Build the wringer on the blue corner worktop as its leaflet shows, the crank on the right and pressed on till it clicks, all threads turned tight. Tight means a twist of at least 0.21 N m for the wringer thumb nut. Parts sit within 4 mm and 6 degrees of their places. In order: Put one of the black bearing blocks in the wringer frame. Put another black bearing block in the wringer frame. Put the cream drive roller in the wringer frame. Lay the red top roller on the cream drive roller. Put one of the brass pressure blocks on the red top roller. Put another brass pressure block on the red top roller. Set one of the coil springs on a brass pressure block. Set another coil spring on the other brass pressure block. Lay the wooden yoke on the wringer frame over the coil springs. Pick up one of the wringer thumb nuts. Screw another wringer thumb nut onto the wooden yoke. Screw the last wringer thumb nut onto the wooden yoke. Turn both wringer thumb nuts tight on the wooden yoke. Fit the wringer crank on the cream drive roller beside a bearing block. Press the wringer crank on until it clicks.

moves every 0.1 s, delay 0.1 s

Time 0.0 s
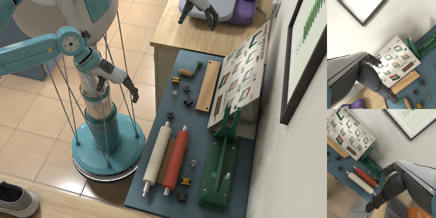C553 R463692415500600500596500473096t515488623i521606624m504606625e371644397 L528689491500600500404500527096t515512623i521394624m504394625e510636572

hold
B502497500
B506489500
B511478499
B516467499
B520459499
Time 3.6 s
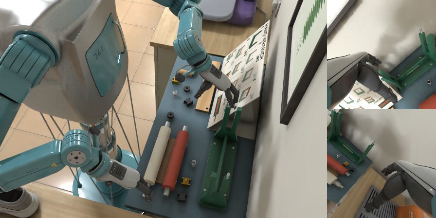C553 R474715346500600500596500471096t515488623i521606624m504606625e381680337 L540711421500600500404500529096t515512623i521394624m504394625e517677501

R500521499e505546516 L500521500e493536496
R501519500e505535508 L500518500e493536495
R501514500500500501500e504522500 L499513500e493533494
Le492522494
L500501500
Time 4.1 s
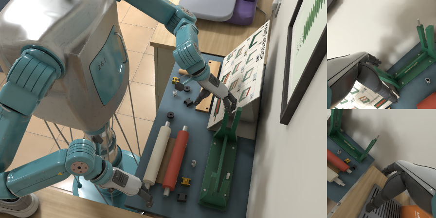C553 R475723345499600500596501471096t515488623i521606624m504606625e383696341 L540719421500600500404500529096t515512623i521394624m504394625e513694498

hold
hold
hold
R504505502503508500500t500502501i500498501m500497500 L495508505502504498500t500498501i500502501m500503500
R508508504506516501500t500508501i500492501m500492500 L489515511504508496500t500492501i500508501m500508500
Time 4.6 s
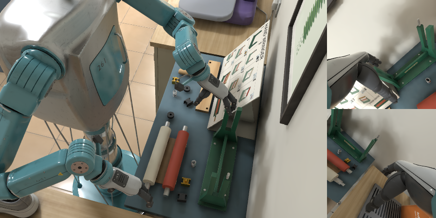C553 R475723346499600502594501467096t515488623i521605624m504606625e384697341 L540720422501600501405501531096t515511623i521395624m504394625e513695499

R512509506507521501500t500511501i500489501m500488500 L483521516505510494500t500489501i500511501m500512500
R514510508507523501500t500512500i500488500m500488500 L479525518506511494500t500488500i500512500m500512500
R516512510506524500500t500512500i500489500m500488500 L477529520508512494500t500488500i500511500m500512500
R518513512506524500500t500512500i500489500m500488500 L477529522509513494500t500488500i500511500m500512500
R519515513505524499500t500514500i500488500m500488500 L479529524510512494500t500486500i500512500m500512500
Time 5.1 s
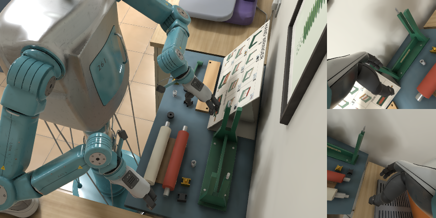C553 R483729351502599515573509432065t515507624i521586626m504587625e398708345 L529733432514598512414506551065t515493624i521414626m504413625e509700511

R521516514504525497500t500513500i500489500m500488500 L482530525511512494500t500488500i500511500m500512500
R522518515504525495500t500511500i500489500m500489500 L484530527512511494500t500489500i500511500m500511500
R522520516503524494500t500503500i500497500m500498500 L486529529512511495500t500497500i500503500m500502500
R522523516502523493500t501518496i500487497m500494498 L489528530512510496500t501482496i500512497m500506498e497499521
R522526515502523491500t500501500i500498500m500498500 L492529530512509497500t500499500i500502500m500502500
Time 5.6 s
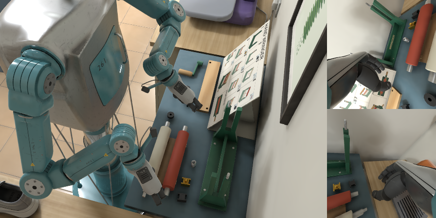C553 R496740359518597517536510407035t515523624i521572625m504574625e412721361 L522748448529592528427502568035t516477624i521428625m504426625e506702523

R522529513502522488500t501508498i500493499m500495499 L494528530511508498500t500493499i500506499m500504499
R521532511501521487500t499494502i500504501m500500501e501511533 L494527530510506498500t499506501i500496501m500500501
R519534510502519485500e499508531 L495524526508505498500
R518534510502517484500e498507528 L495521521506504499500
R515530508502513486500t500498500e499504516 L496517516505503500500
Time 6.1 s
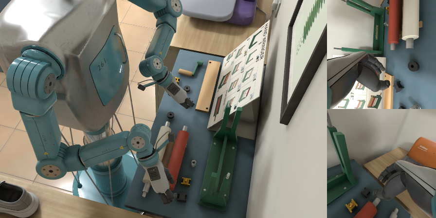C553 R508756365546588509501509400034t515523625i521571625m504572625e414727378 L519762463536585539435493576034t515477624i521428625m504428625e502702532

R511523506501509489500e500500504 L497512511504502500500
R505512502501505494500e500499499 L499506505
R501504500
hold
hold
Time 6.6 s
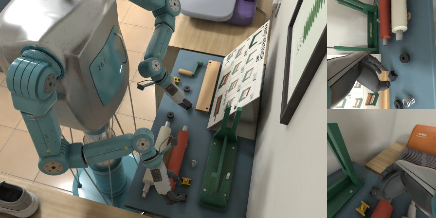C553 R511762366555583506494511401034t515522624i521571625m504572625e414727379 L518765466537583541437490577035t515478624i521428625m504428625e502702534

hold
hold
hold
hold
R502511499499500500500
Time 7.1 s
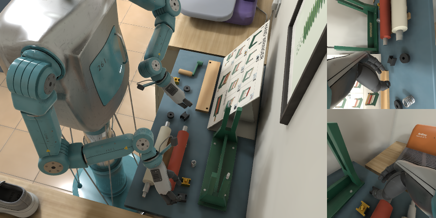C553 R511762366555583506494511401034t515522624i521571625m504572625e414727379 L518765466537583541437490577035t515478624i521428625m504428625e502702534

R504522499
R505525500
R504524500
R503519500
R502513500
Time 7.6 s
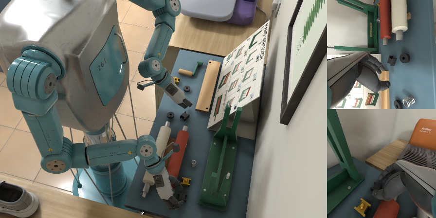C553 R513774366555583505494510401034t515522624i521571625m504572625e416727381 L518765466537583541437490577035t515478624i521428625m504428625e502702534

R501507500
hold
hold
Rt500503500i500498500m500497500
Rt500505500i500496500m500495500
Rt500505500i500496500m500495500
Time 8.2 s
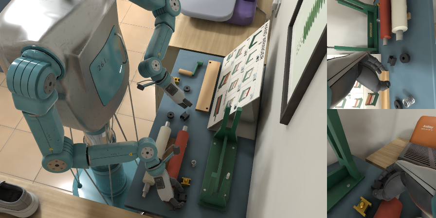C553 R514775366555583505494510401030t515524624i521570625m504569625e416727381 L518765466537583541437490577035t515478624i521428625m504428625e502702534

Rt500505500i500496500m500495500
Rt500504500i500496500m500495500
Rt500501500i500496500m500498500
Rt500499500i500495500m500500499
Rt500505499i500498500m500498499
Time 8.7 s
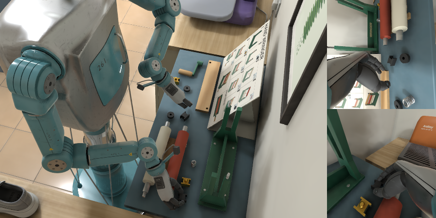C553 R514775366555583505494510401023t515526625i521564626m504565625e416727381 L518765466537583541437490577035t515478624i521428625m504428625e502702534

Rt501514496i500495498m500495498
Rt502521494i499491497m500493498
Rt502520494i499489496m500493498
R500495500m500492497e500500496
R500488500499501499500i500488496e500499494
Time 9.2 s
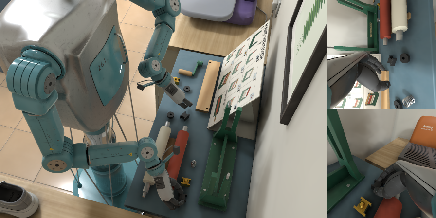C553 R513775366555583505494510401020t515530624i521564625m504564625e416727381 L518765466537583541437490577035t515478624i521428625m504428625e502702534

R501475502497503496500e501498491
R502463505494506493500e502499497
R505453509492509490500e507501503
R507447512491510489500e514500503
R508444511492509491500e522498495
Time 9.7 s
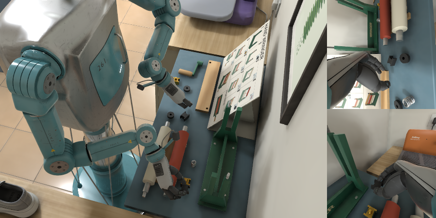C553 R516754369566574489483500402020t515529624i521564625m504564625e419727379 L518765466537583541437490577035t515478624i521428625m504428625e502702534

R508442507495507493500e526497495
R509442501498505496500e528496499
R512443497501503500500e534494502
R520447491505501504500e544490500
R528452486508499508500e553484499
